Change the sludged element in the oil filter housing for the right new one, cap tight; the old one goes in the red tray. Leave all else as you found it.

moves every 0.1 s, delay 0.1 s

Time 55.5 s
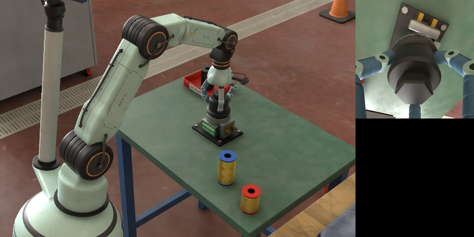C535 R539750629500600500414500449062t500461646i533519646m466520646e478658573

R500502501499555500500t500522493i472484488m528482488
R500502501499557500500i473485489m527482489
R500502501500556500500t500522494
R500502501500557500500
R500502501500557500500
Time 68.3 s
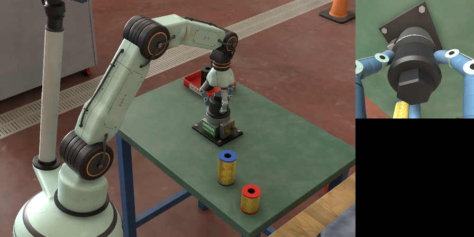C535 R539752629500600500592500460063t500460646i534520646m466520646e479658574

R499500500500555500500
R500500500500556500500
R499500500500556500500
R499500500500556500500t500516496i478488493m520487493
R500500501500556500500t500506499i492496499m507495499
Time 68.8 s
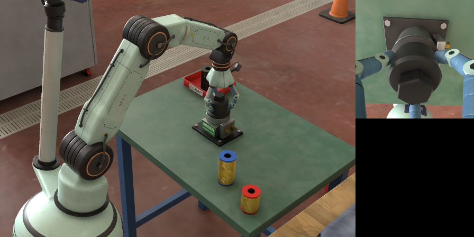C535 R539752629500600500521500402063t500460646i534520646m466520646e479658574

R500500501500552500500t500499500i501501500m499501500
R500500500500533500500t500497500i503501500m497501500
Rt500495500i504502500m496502500
hold
R500500500500500500500
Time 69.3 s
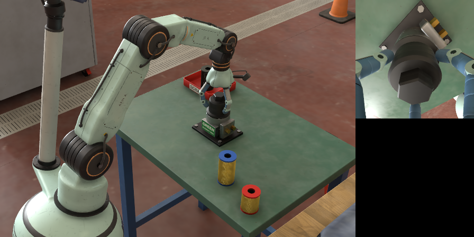C535 R539752629500600500444500417069t500457646i537521647m464522646e479658574

Rm498501500
R500500500500496500500i501501500
R500500500500478500500
R500500500500459500500m499500500
R500500500500450500500
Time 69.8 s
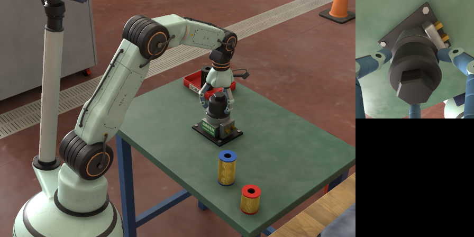C535 R539752629500600500456500410075t500455646i539523647m461523646e479658574

R500500500501447500500t500499500
R500500500501447500500
R500500500500447500500
R500500500500447500500
R500500500500448500500
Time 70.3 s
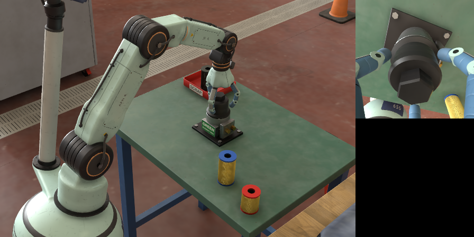C535 R539752629500600500557500418075t500454646i540523647m461523646e479658573

R500500500500448500500
R500500500500448500500
R500500500500447500500
R500500500500448500500
R500500500500448500500
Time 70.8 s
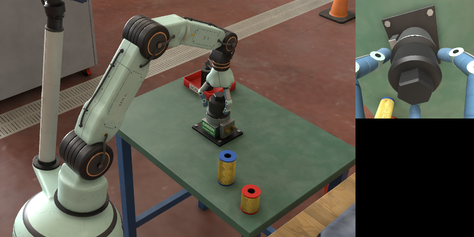C535 R538752629500600500600500503075t500454646i540523647m461523646e479658574

R500500500500448500500
R500500500500447500500
R500500500500447500500
R500500500500448500500
R500500500500448500500
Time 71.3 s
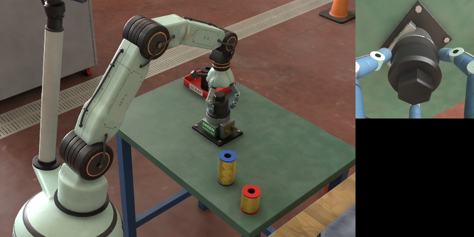C535 R538752629500600500553500585075t500454646i540523647m461523646e479658574

R500500500500448500500
R500500501500448500500
R500500501500448500500
R500500500500448500500t500505500i496498500m504497500
R500500500500448500500
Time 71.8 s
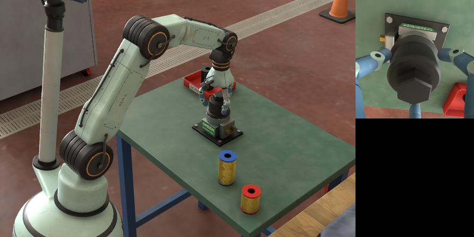C535 R539752629500600500459500591075t500454646i539523647m461523646e479658574

R500500500500451500500t500505500i496498500
R500500500500469500500t500505500i496497500m504498500
R500500500500492500500t500499500i496497500m504498500
R500500500500521500500t500501500i499499500m501500500
R500500500500544500500t500511498i487492497m513492497
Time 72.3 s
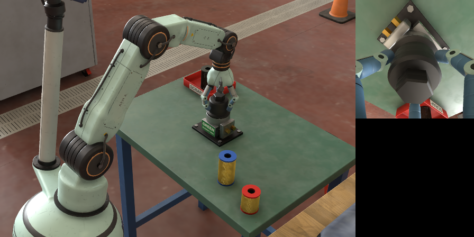C535 R539752629500600499420500560067t500458647i536520647m465521647e479658574

R500501500500554500500t500523494i473486490m525484491
R500501500500556500500t500529490i465481484m534479484
R500500500500556500500t500527491i467483485m532480485
R500500500500556500500t500525492i470484487m530481487
R500500500500556500500t500523493i471485488m528482488
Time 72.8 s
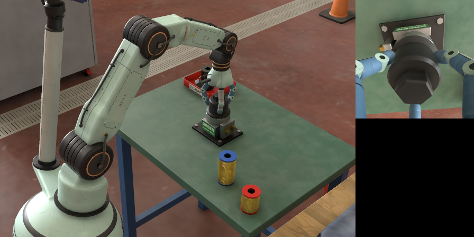C535 R539752629500600500507500600062t500460646i534519646m466520646e479658574

R500500500500556500500t500522493i473485489m527482489
R500500500500556500500m526483489
R500500500500555501500t500521494i474486490
R500500500500555501500m525483490
R500500500500556500500
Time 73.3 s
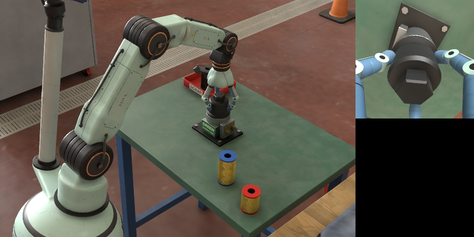C535 R539752629499600500590500545063t500460646i534520646m466520646e479659574

R499500500500556500500
R499500500500556500500
R500500500500555500500
R499500500500556500500
R499500500500556501500t500520494i475486490m525483490
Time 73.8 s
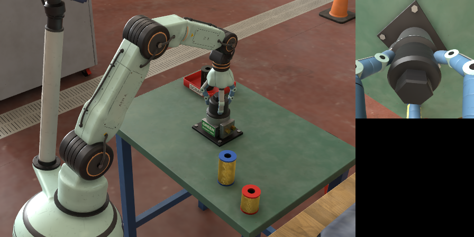C535 R539752629500600500583500445063t500460646i533520646m466520646e479658574

R499500500500554501500
R499500500500544500500
R499500500500534500500
R499500501500529500500
R500500501500528500500i473488490m523481490
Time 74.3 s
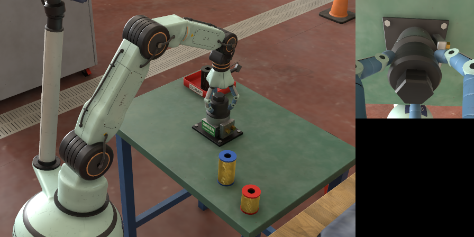C535 R539752629500600500516500401063t500460646i535519646m467521646e479658574

R500500501500529500500
R500500500500527500500
R500500500500518500500i469494490m518475490
Ri467499490m516471490
Ri467503491m514468490
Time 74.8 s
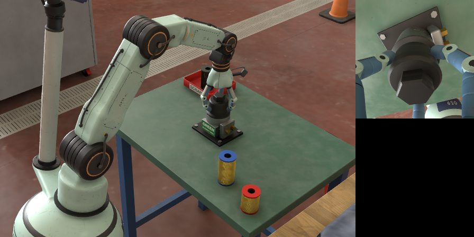C535 R539752629500600500478500402063t500461646i538511646m472527646e479658574

Ri467504491m513468490
Rt500515496i475501494m512476493
Rt500505499i492499499m505493499
Rt500499500i501500500m499501500
Rt500497500i503502500m497502500
Rt500496500i503503500m496502500
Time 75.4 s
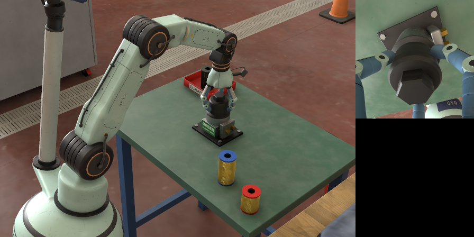C535 R538752629500600500478500403065t500459646i539511646m471528646e479658574

R500500500m497501500
Ri501502500m497501500
Ri499505500m496497500
R500499500t500495501i502509501m491497501
R500495500t500486501i509513501m484501501
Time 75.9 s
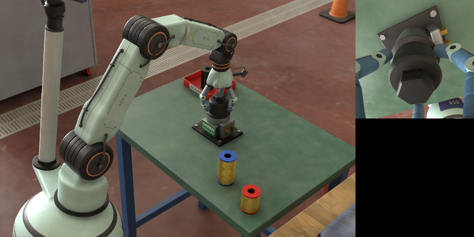C535 R538752629500600500476500403073t500456646i542514646m467530646e479658574

R500488500t500487500
R500476500m491502500
R499467500i502503499
R496463497502498497500
R493464493505495493500
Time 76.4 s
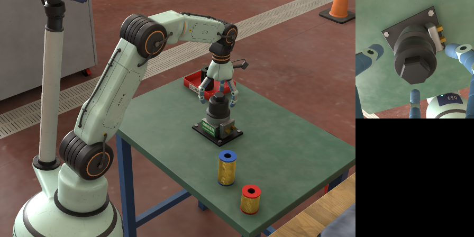C535 R538743629500600500475500403099t500442647i550528647m451529647e477656572

R489474489506493490500
R487485488507492488500
R486491488507491488500
R486493488508491488500
R486494488508491488500
